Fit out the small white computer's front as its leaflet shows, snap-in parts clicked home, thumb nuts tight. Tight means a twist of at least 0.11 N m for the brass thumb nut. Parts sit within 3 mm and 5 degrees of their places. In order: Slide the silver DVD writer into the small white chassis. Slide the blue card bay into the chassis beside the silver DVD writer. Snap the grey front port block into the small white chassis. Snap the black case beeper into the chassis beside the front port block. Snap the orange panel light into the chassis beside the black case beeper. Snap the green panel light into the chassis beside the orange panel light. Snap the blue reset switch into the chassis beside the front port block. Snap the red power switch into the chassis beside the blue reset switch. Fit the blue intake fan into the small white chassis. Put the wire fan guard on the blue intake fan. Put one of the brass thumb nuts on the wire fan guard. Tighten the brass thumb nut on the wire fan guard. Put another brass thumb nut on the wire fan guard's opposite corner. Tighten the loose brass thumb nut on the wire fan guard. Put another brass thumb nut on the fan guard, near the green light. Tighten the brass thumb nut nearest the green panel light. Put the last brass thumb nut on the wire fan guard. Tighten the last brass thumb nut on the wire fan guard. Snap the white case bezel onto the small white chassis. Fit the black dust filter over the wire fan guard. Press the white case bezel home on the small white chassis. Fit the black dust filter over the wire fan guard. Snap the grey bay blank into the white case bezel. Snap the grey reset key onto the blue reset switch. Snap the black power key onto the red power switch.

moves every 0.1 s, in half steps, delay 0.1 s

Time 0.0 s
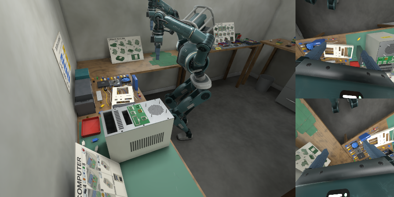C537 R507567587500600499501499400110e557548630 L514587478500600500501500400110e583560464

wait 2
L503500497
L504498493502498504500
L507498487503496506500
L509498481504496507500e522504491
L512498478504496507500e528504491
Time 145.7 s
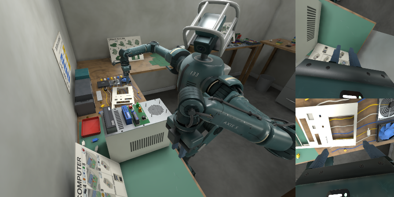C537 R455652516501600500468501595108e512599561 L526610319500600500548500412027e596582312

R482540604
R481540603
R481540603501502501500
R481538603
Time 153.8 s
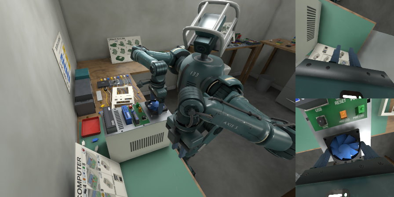C537 R510622393500600500464500593091e485578462 L526610319500600500548500412027e596582312

R500508500
R500518500
R500524500
R499522499
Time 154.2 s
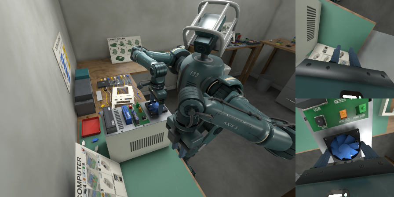C537 R510625393500600501464500593091e485579462 L526610319500600500548500412027e596583312

R500514500
hold
hold
R500502500501500501510
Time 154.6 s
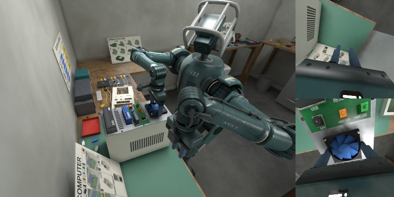C537 R510627393500600500465500594091e484580463 L526610319500600500548500412027e596582312

R500502500501500501509
hold
hold
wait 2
R497472503
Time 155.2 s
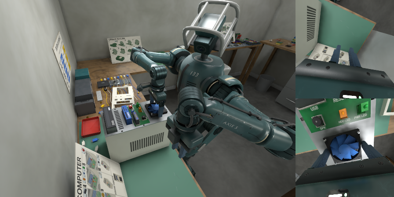C537 R510627393500600501465499594100e484580462 L526610319500600500548500412027e596583312

R493448510500500500460
R480448536499500501460
R465468563499500501460
R452486587499500501460
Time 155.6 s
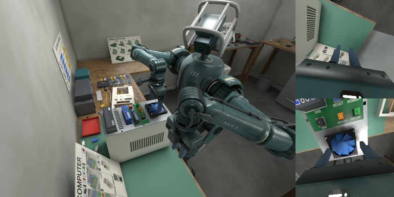C537 R509620396499600500464499593086e484576465 L526610319500600500548500412027e596582312

R448500597499500501460
R445516599500500503466
R445528599500502503500
R445534597500502503500
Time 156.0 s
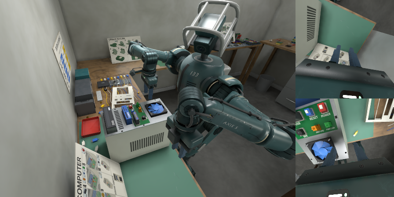C537 R498619415498600499465500593050e478578486 L526610319500600500548500412027e596583312

R445536597500500503500
R447536598500500503500
R448536597500500503500e516528608
R448536597499500504500e528522605
